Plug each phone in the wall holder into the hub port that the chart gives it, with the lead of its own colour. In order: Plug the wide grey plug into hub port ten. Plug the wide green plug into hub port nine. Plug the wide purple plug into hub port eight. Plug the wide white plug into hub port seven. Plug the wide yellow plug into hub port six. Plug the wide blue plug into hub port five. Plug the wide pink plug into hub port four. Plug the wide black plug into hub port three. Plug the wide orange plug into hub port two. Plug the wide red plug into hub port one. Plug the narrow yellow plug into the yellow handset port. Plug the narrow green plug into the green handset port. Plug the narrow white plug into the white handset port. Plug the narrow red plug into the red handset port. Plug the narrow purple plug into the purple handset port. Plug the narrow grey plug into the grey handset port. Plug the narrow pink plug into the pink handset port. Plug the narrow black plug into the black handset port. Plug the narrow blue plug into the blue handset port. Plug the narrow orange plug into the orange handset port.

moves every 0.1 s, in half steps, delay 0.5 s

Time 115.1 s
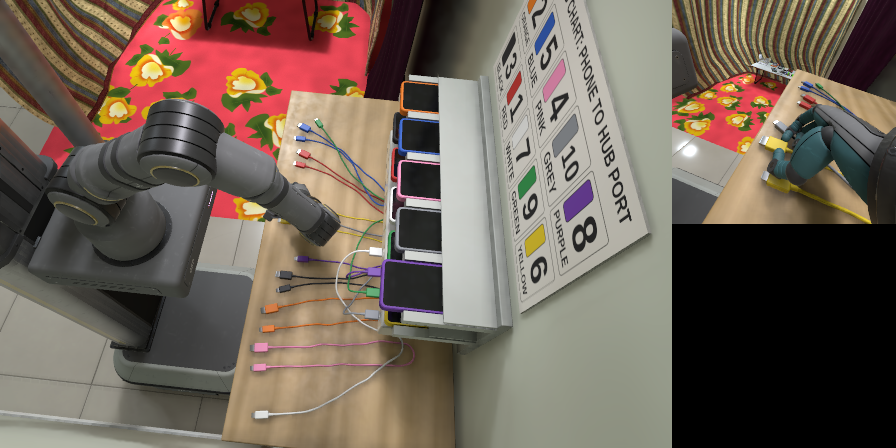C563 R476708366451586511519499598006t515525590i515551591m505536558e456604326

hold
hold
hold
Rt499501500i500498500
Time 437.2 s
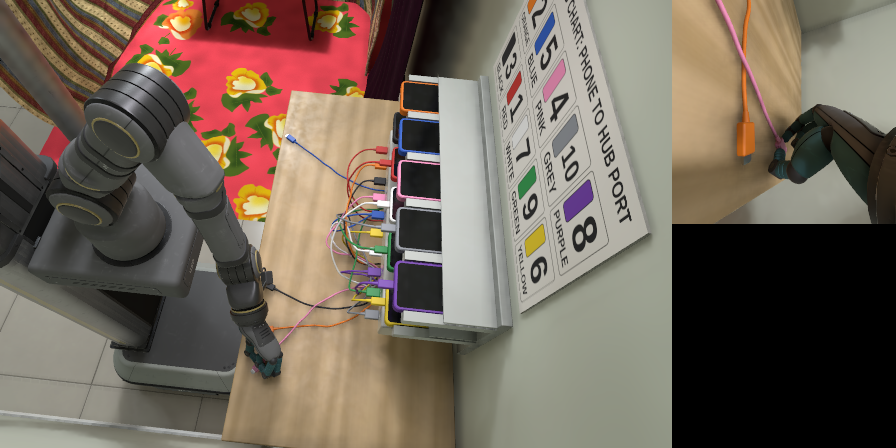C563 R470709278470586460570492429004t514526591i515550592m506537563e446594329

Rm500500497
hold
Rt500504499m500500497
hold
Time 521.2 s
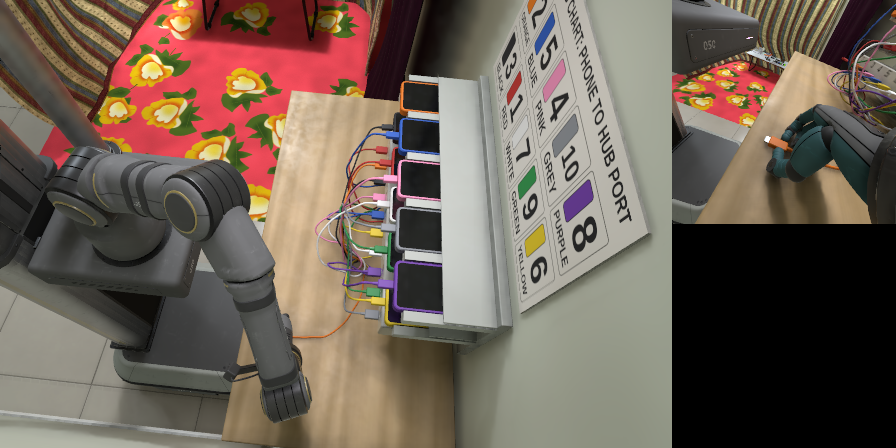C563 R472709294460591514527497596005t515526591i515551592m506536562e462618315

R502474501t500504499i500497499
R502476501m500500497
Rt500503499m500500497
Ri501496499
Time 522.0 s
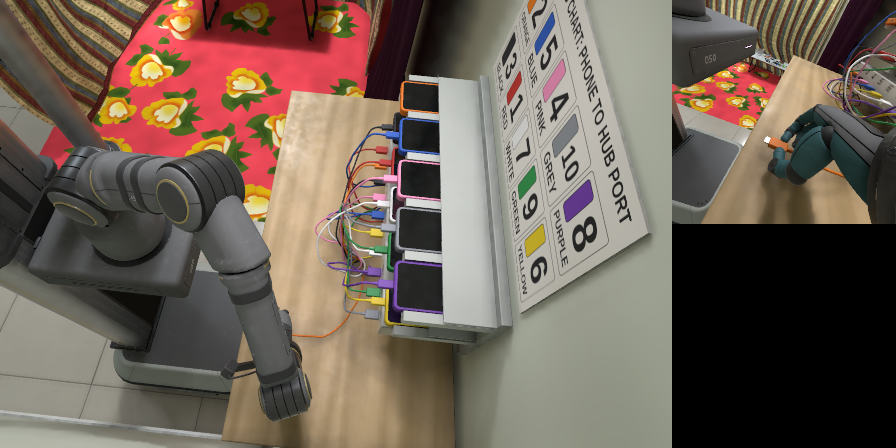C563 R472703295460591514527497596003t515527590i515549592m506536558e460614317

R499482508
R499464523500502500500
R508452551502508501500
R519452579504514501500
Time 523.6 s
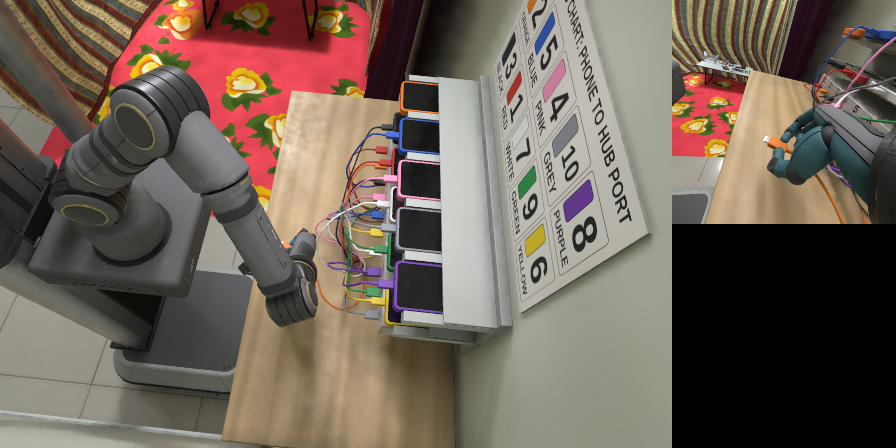C563 R484690334464587534557491582004t515526590i515548592m506537553e450597333

R518470625500544506500
R518470625500542506500
R513472627499542508500
R505474627497542508500
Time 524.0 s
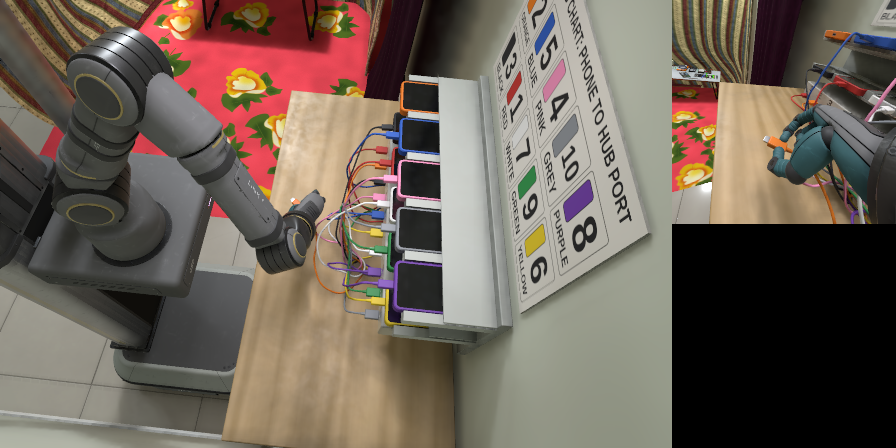C563 R488685355473585545576490564003t515527590i516548592m506537553e441590339

R491478624497540508500
R479482616497534508500
R478488600499522504500
R483494579
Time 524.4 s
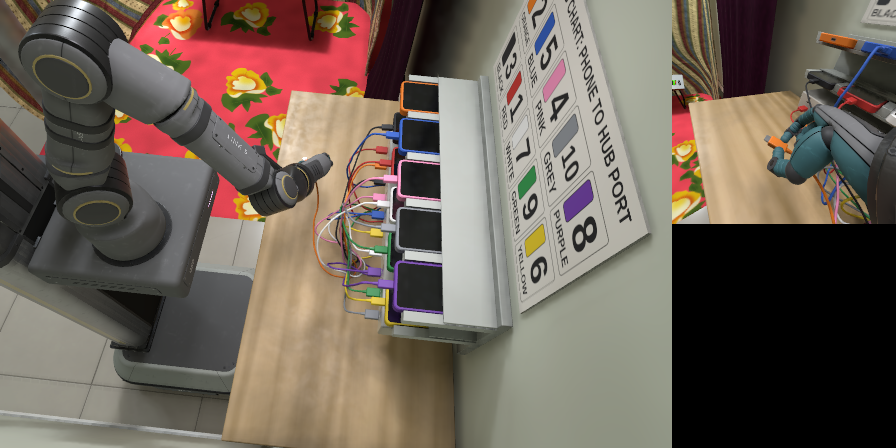C563 R492680376481584551590493544003t516527590i515548592m506537553e429585342

R493496551500504500500
R498498525
Rt500505498i501495498
Rt500503499i501497499
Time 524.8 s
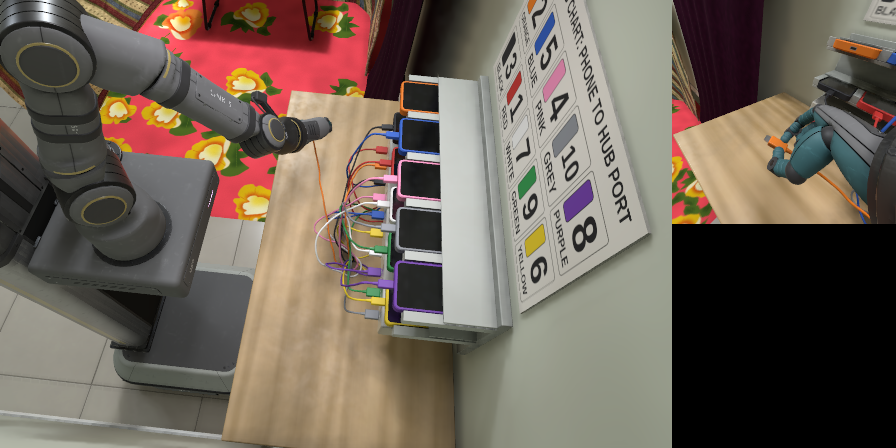C563 R491677397489584553597498523003t516527590i515548591m506537553e422583344

hold
Rm500500501
hold
hold
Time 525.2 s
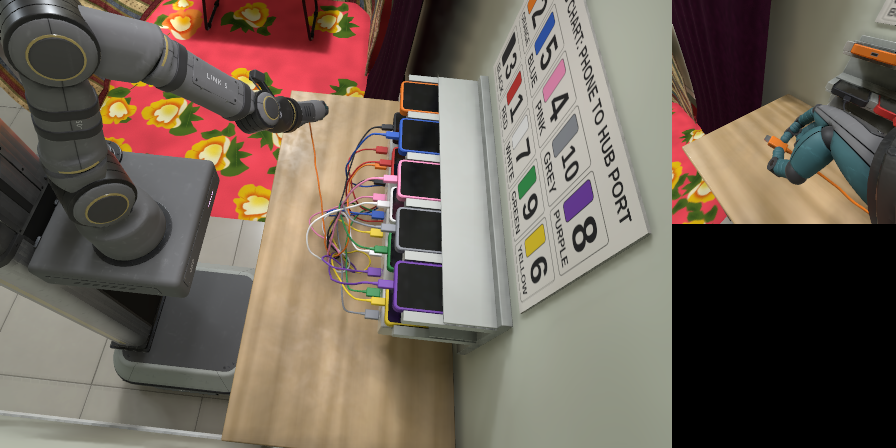C563 R490677405490584553598499520003t516527590i515548591m506537553e421583347

hold
hold
R503498497
hold
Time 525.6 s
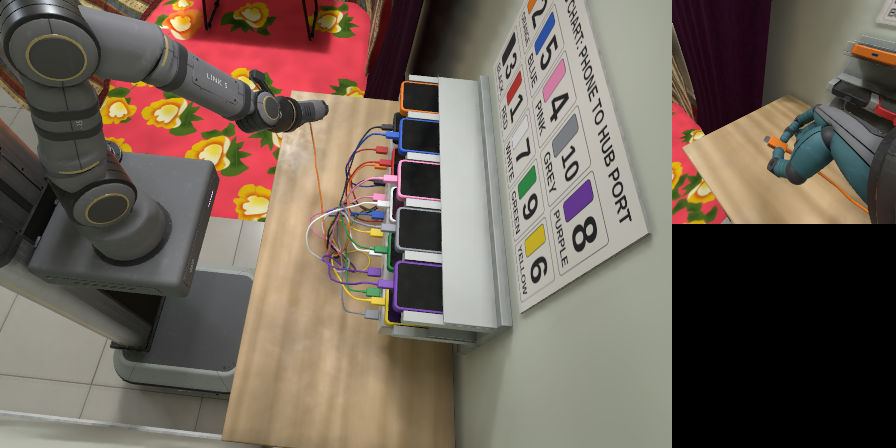C563 R490677405490584554598498520004t515527591i516548592m506537554e421583347

hold
R501500498
hold
hold
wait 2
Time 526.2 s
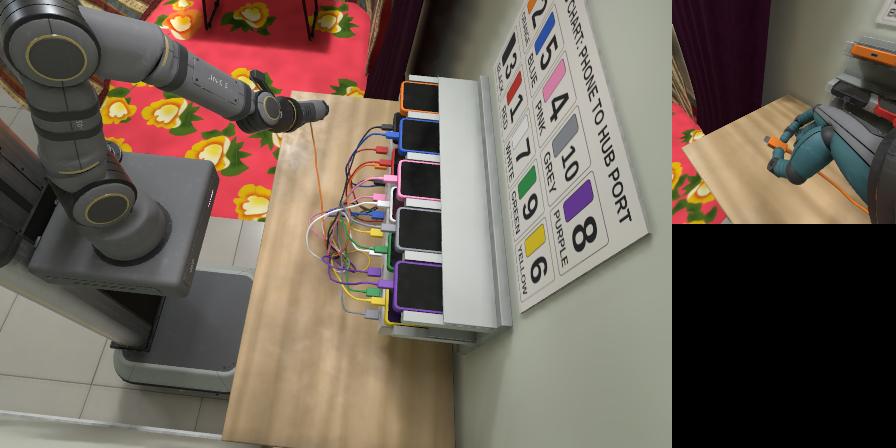C563 R490677405490584554598498520004t515527591i516548592m506537554e421583347

R495496502503502499500
R489492507503506497500
R493490508506510496500
R501490509506516494500
R514490507508522490500
R525488507508526488500
R530486506509530486500
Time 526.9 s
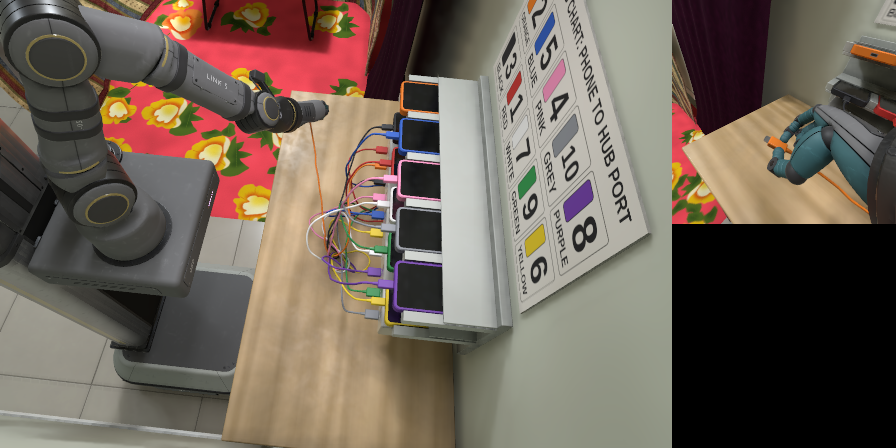C563 R490677405491584554598498520004t515527591i516548592m506537554e421583347

R531484502510532484500
R530482500510536482500i500496498m500500501
R531482496509540480500t501503499i500497498
R530480493507544479500t501504498i500496497
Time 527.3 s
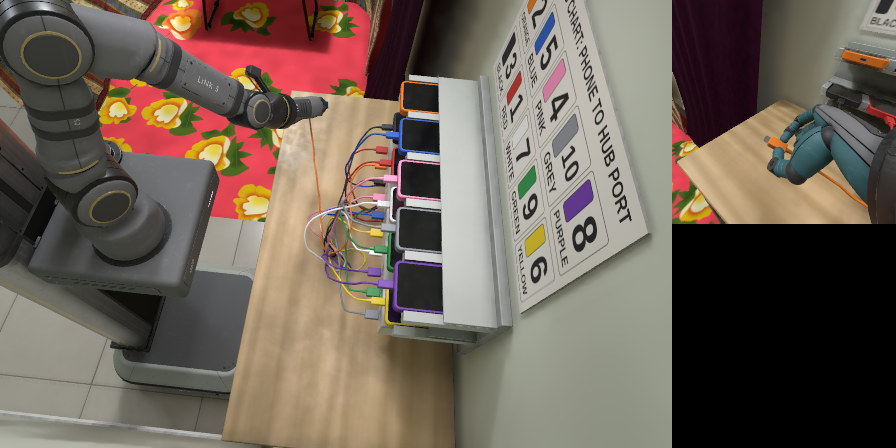C563 R490675407500582558599493510004t515527591i516548592m506537554e419583347

R529480491505548479500t501505498m500500499
R526476486505554480500t501506497i501495497
R525476483502558482500i501494497m500500498
R524474481501564485500t501507497i501493497
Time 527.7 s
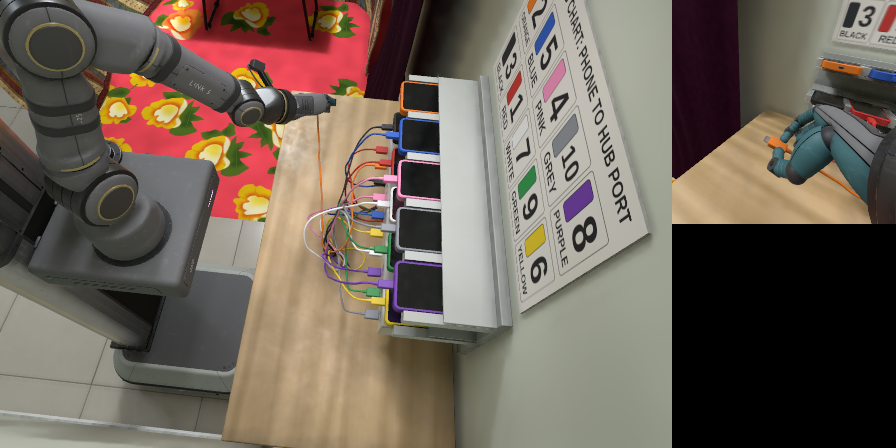C563 R496672408518578560598484492004t515526591i516548592m506537554e419583350

R522472480498566489500e492516548
R522470480498568495500t501508497i502492496
R522470478497570501500
R524470479499570508500
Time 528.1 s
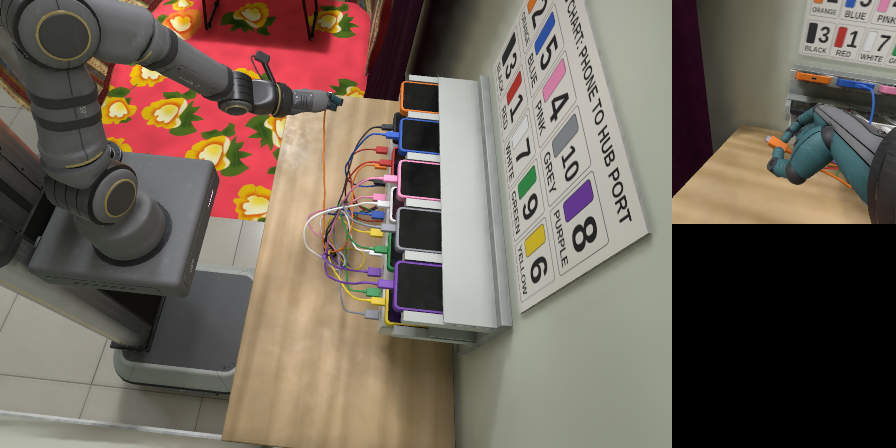C563 R501668406542572554590474465004t516527590i515548591m506537554e418584354

R526470479502570513500
R526470479506568519500
R528470480509566522500
R528470480515564524500t501507497i500493496m500501500
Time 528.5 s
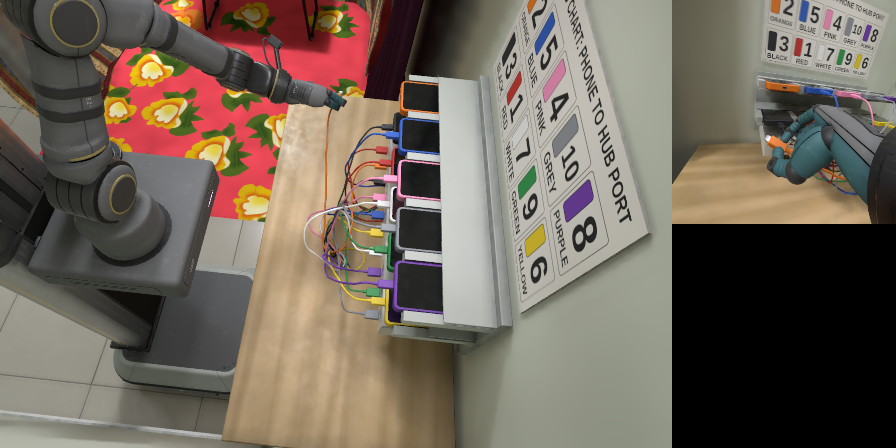C563 R506663402563570534569468435003t516527590i516548592m506537553e417586361

R530472481517562525500t501506498i500494497
R532472481521562524500t500503499i499496498
R536472483524560523500t501504499m500500501
R545472486525552519500
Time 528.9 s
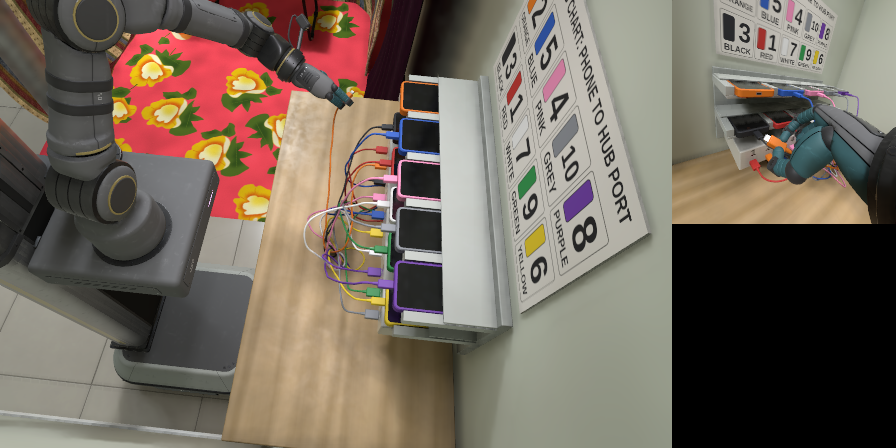C563 R510659398566574508541473413003t516527590i517548592m506537553e420590368

R555474487523542514500t501505498
R558480490514526509500t501506497i501494497
R556488492t501507497m500500499
R538494494502504501500i501493496
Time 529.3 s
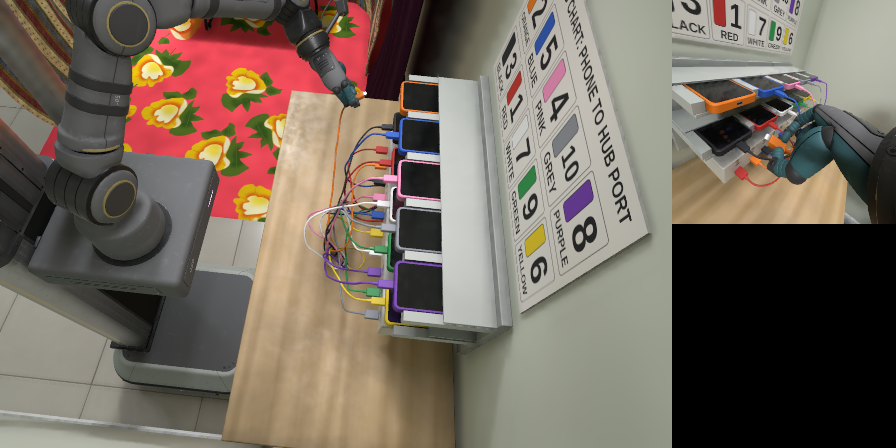C563 R514654395556583494510487401004t516527591i516548592m506538553e427595372

hold
Rt501504499i501496498
Rm500500501
R501498498
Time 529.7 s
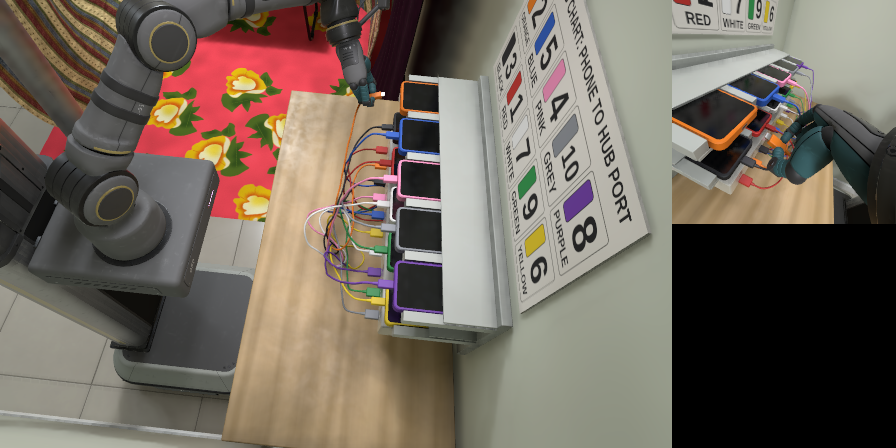C563 R523651393547588492487498401004t516527591i515548592m506538554e438603375

hold
Rm500499501
hold
hold
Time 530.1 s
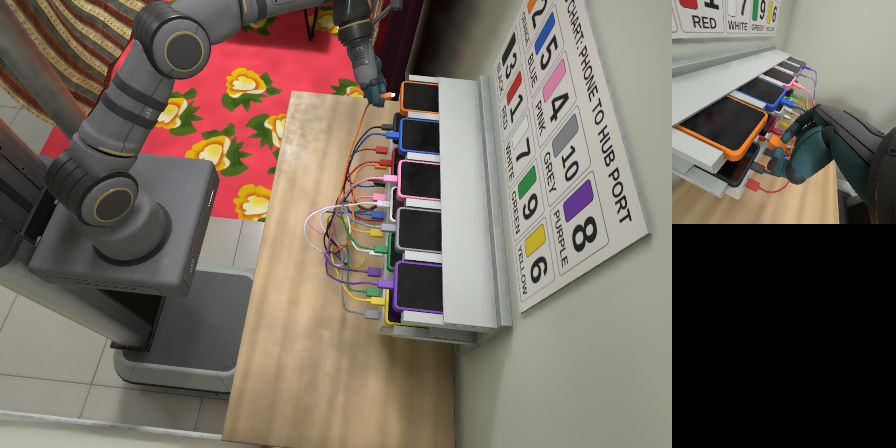C563 R526650392547588492486498401004t516527591i515548592m506538553e443607375

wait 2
R505500498500500506500
R508502496497498514500
R511504498498498518500
R512504496498498518500
R508502496497498514500
R503502497499498508500
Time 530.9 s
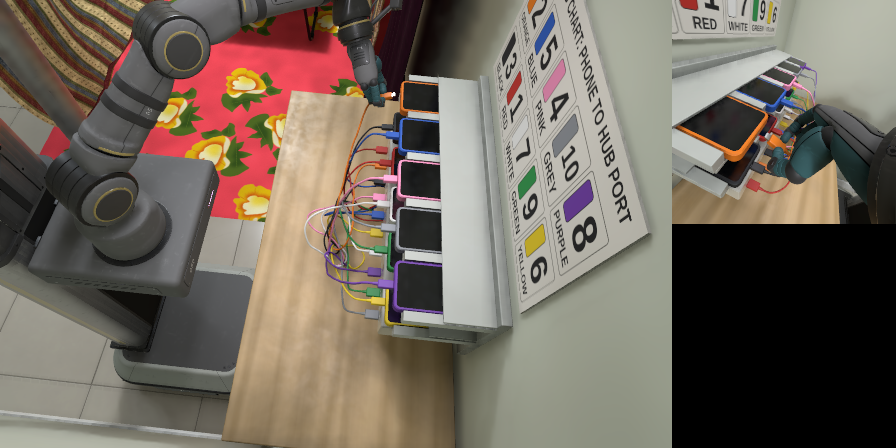C563 R526650392547588492487498401003t516527591i516548592m506537554e442607375

R501500498
hold
hold
R501500498
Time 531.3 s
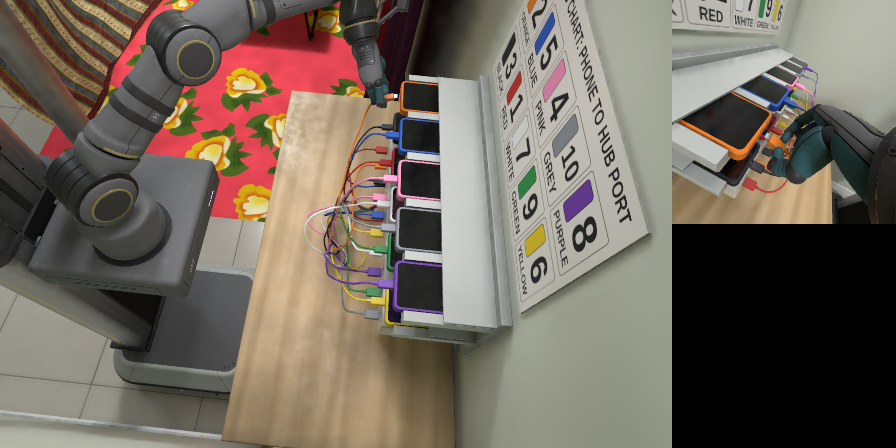C563 R527651392540591491488496401003t516527591i516548592m506537554e446611376

R503502497
R505502498e510506495
R508500496e513508494
R507494498
R507492498
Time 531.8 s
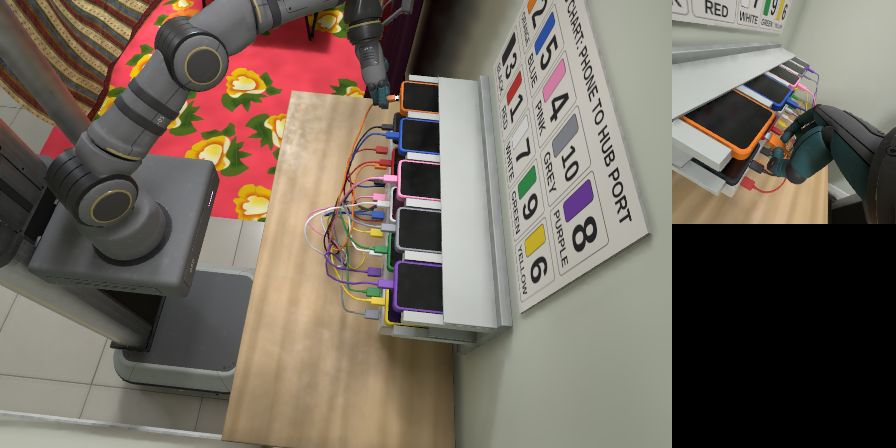C563 R528651392537593492489495401003t516527591i516548592m506537554e448613376

R507490498
R508490496t501505498i501495497
Ri501494497
R507494498t501506497m500501499
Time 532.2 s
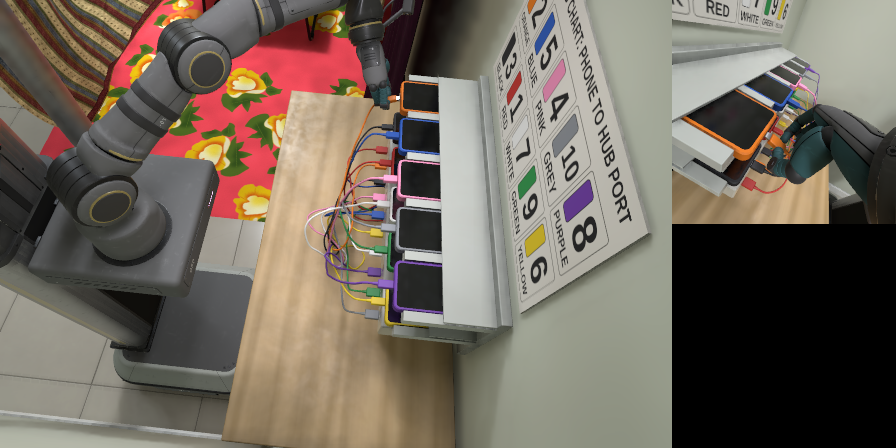C563 R529652392537593492489495401003t516527591i516548592m506537554e449614375

Rt501507497i501493496
Ri501492496
Rt502508497i501491495m500500499
hold
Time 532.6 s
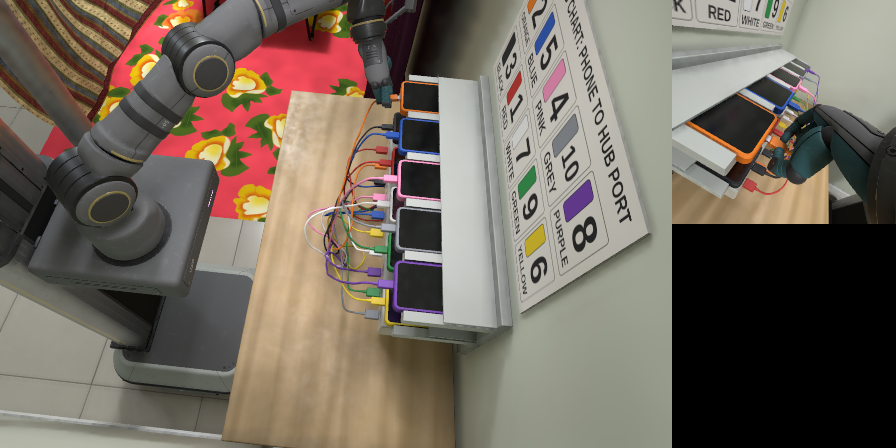C563 R529650392537593491489495401003t515527591i516548592m506537554e450615375

hold
Rt503512494i503488492
R505498498t504517491i504484489
R507498498t504517490i504483488
R511498498t503518490
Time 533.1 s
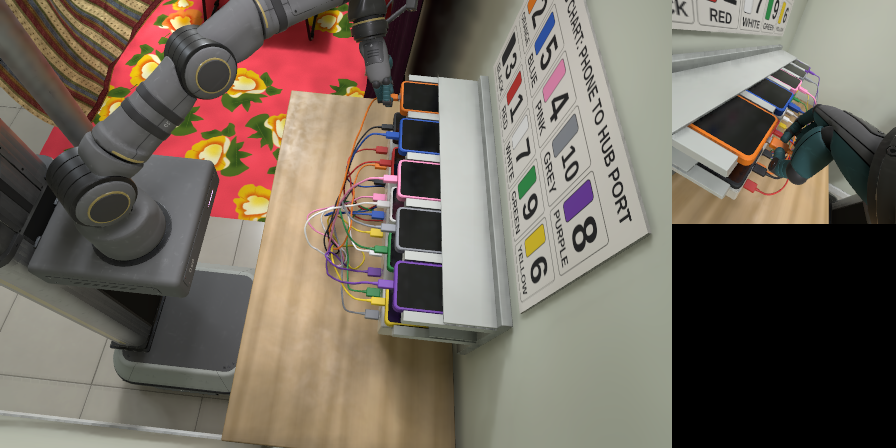C563 R530650392537593491489495401003t514527591i515548592m506538553e451617375

R512500496i504482488
R515500494
R515502494
R514502496
R511502498
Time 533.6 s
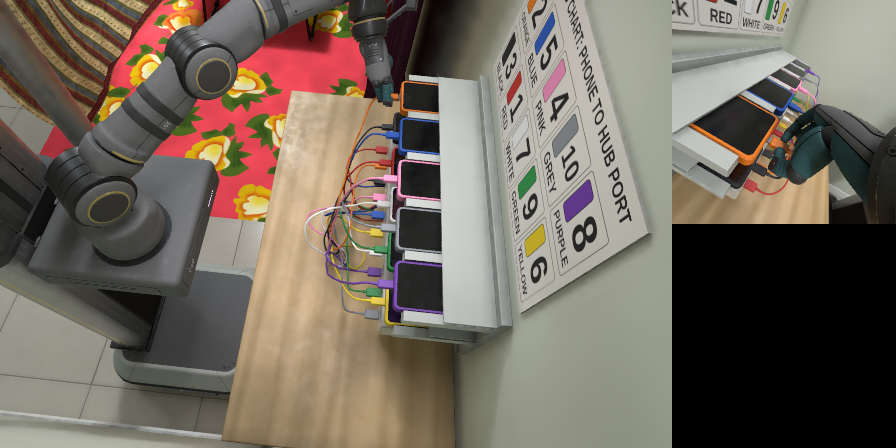C563 R530650392537593491489495401003t515527591i515548592m506538553e451617375

hold
hold
hold
R509502499t507518490i505481486
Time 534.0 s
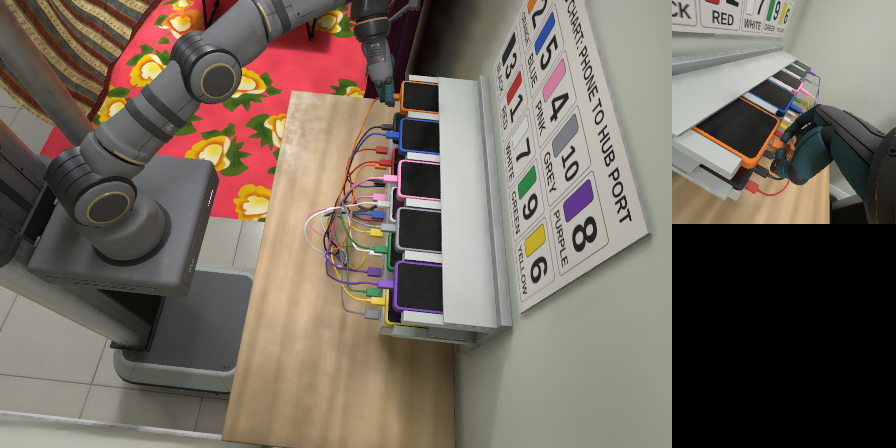C563 R531649392537593492489495401003t512528590i515549593m506538553e453620375

Rt507519489i505480485
R510502497
R511502493
hold
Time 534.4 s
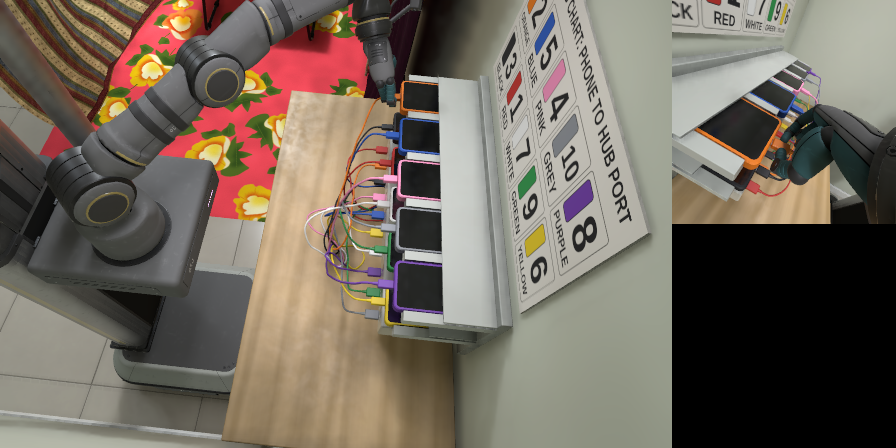C563 R531650392537593491489495401003t512528590i515549593m506538553e453622375

hold
R510502495
hold
hold
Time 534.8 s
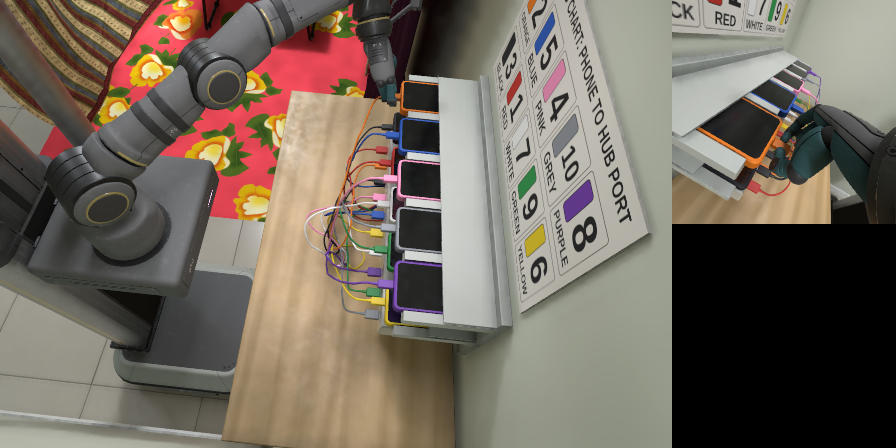C563 R532650392537593491489495401003t514528591i515549593m506538553e454623376

hold
hold
R508500496t503510495i503489493
R504498499t500501500i500499500
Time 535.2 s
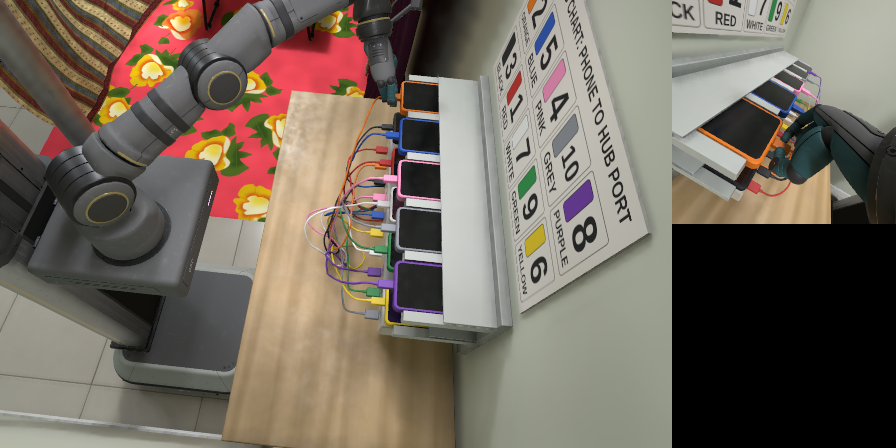C563 R532650392537593492489495401003t514528591i515549593m506538553e454623376

Rt500499500i500501500
R503496499t500498500i499502500
R499492497t500497500i499502500
R497488497t500496500i499502499
R492486499500504494500t500495500i499507498m500499504
